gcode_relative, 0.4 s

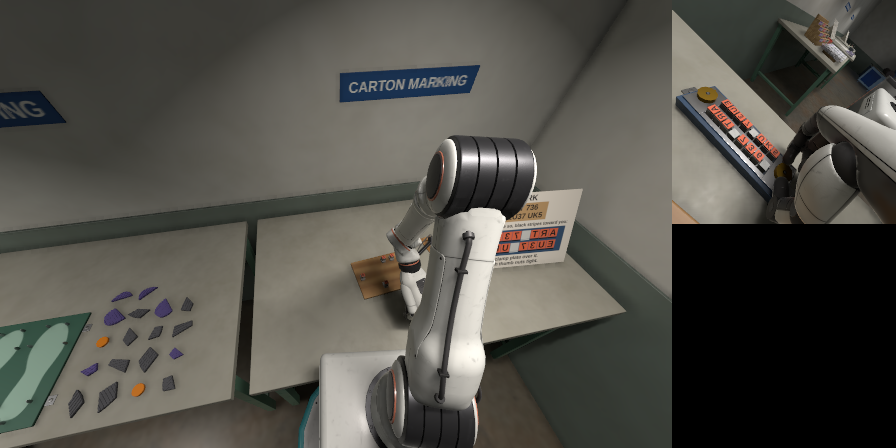R 332 -142 27, -2 -1 -100, -92 -38 2, 10, tips 24 43 154, 25 88 156, 9 62 97, -14 57 86, -30 58 78. Base. Camera 20 152 826, 67 -3 -74, -5 -100 0

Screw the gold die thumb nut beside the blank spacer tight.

G91 G1 X-0.2 Y0.7 Z-5.5 A0.3 B0.0 C-6.0 S0.0
M100 (thumb) 1.0 4.5 -2.2
M100 (index) 1.5 -5.0 -1.9
M100 (middle) 0.0 0.1 -3.9
M100 (ring) -0.8 0.9 -3.7
M100 (little) -0.9 1.4 -4.0
